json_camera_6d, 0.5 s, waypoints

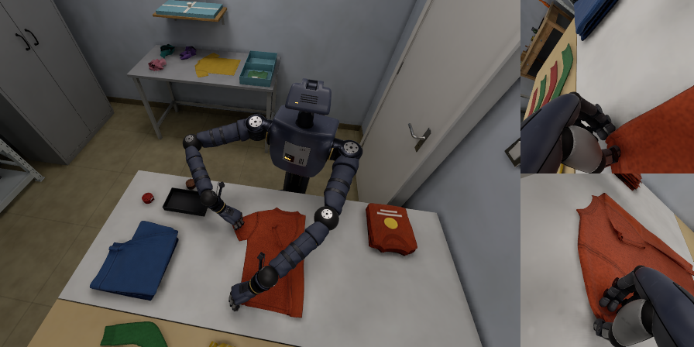R -126 242 1206, -1 63 78, 96 22 -16, 17, tips 15 31 125, 21 63 125, 4 64 125, -12 62 122, -27 63 109. L -77 517 984, 0 79 62, 100 -3 5, 17, tips 15 -31 125, 21 -64 126, 4 -61 125, -13 -60 122, -28 -65 109. Base. Camera 1908, 2 -63 -78
{"right": {"position": [-0.126, 0.242, 1.206], "rotation": [0.274, -0.747, 0.606, 0.962, 0.220, -0.164], "gripper": 0.017, "thumb": [0.015, 0.031, 0.125], "index": [0.021, 0.063, 0.125], "middle": [0.004, 0.064, 0.125], "ring": [-0.012, 0.062, 0.122], "little": [-0.027, 0.063, 0.109]}, "left": {"position": [-0.077, 0.517, 0.984], "rotation": [-0.061, -0.614, 0.787, 0.998, -0.035, 0.051], "gripper": 0.017, "thumb": [0.015, -0.031, 0.125], "index": [0.021, -0.064, 0.126], "middle": [0.004, -0.061, 0.125], "ring": [-0.013, -0.060, 0.122], "little": [-0.028, -0.065, 0.109]}, "base": [0.000, 0.000, 0.000]}

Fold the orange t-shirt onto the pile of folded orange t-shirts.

{"right": {"position": [-0.124, 0.245, 1.205], "rotation": [0.290, -0.744, 0.602, 0.957, 0.234, -0.171], "gripper": 0.000, "thumb": [0.015, 0.040, 0.125], "index": [0.021, 0.053, 0.126], "middle": [0.004, 0.055, 0.125], "ring": [-0.012, 0.053, 0.122], "little": [-0.028, 0.054, 0.109]}, "left": {"position": [-0.073, 0.519, 0.985], "rotation": [-0.061, -0.615, 0.786, 0.998, -0.040, 0.046], "gripper": 0.000, "thumb": [0.015, -0.040, 0.125], "index": [0.021, -0.051, 0.125], "middle": [0.004, -0.051, 0.125], "ring": [-0.013, -0.049, 0.122], "little": [-0.028, -0.053, 0.110]}, "base": [0.000, 0.000, 0.000]}
